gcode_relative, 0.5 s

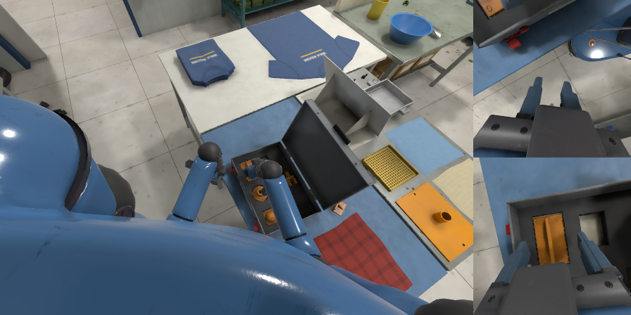R 467 82 69, 36 34 -87, 68 -73 0, 80. L 361 213 89, 0 0 -100, -99 -12 0, 33. Base. Camera 91 23 888, 44 16 -89, 34 -94 0

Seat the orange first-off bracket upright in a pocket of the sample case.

T1 G91 G1 X-48.1 Y-98.5 Z15.7 A-1.6 B3.6 C6.3 S80.5
